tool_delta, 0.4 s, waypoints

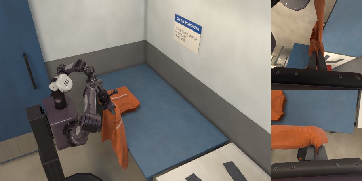R -169 1051 1212, 27 94 21, 62 0 -79, 9. L -283 1072 1415, 36 82 -45, 79 0 62, 4. Base. Camera 2237, -1 58 81, 100 1 0

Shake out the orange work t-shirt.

R498500514500500501497 L507502510499500500496 B500500500
